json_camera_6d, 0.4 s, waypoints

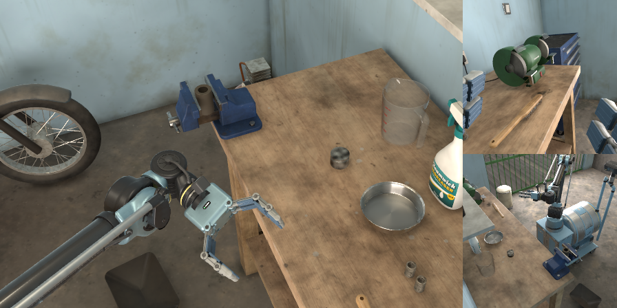R 50 179 1062, 70 54 -46, -66 74 -14, 120. Camera 1120, -9 -70 -71
{"arm": {"position": [0.050, 0.179, 1.062], "rotation": [-0.262, -0.402, -0.877, -0.661, 0.737, -0.140], "gripper": 0.120}}

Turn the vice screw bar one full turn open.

{"arm": {"position": [0.044, 0.173, 1.071], "rotation": [-0.218, -0.394, -0.893, -0.667, 0.728, -0.159], "gripper": 0.120}}
